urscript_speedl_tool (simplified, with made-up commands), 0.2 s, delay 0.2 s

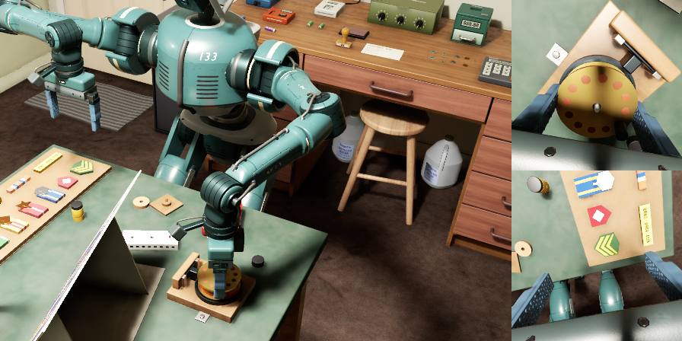R -389 746 1249, 0 100 0, -90 0 43, 110. L -29 873 876, -1 100 0, -6 0 100, 82. Base. Camera 1707, 3 57 82, 100 -5 0

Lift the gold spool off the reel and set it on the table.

right: speedl(in_tool([0.000, 0.000, 0.000, 0.00, 0.00, 0.00]), a=5)
right: rq_move(0)
left: speedl(in_tool([-0.013, 0.014, -0.116, 0.00, 0.00, 0.00]), a=5)
left: rq_move(85)
set_base([0.000, 0.000, 0.00])
